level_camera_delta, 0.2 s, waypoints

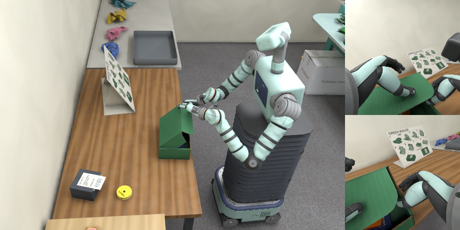R 103 1169 1398, -53 59 -60, -70 9 71, 30, tips 13 18 104, 17 61 105, 4 60 105. L 114 1087 1336, -43 64 64, 84 55 2, 53, tips 13 -6 104, 18 -72 105, 4 -72 105. Base. Camera 1292, 3 65 76, 100 -4 0

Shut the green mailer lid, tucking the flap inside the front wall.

R512500502501500499501t501500500i500501500m500501500 L500500500500500500499t499501500i500500500m500500500 B500500500
